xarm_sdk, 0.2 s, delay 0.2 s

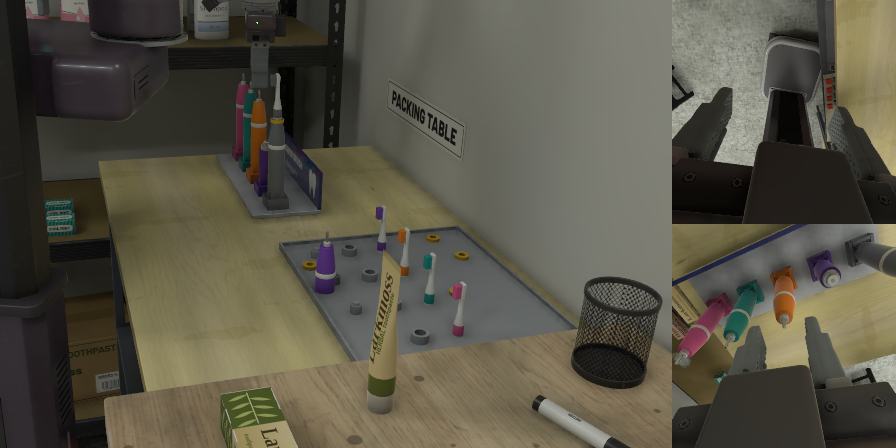R 413 -308 210, 1 0 -100, -98 -18 -1, 40. L 335 103 326, 0 0 -100, 0 -100 0, 94. Base. Camera -1050 -503 549, 92 3 -39, 5 -100 5
right.set_servo_cartesian([412.6, -308.0, 209.6, -179.5, 0.0, -79.9])
right.set_gripper_position(360)
left.set_servo_cartesian([334.9, 103.2, 326.3, -179.9, 0.2, 0.0])
left.set_gripper_position(850)
base.move(0.0, 0.0, 0.0)

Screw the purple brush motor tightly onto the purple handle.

right.set_servo_cartesian([385.8, -317.2, 294.1, -179.8, 0.2, -63.8])
left.set_servo_cartesian([334.9, 103.4, 326.3, -179.9, 0.1, 0.0])
base.move(0.1, 0.1, 0.0)
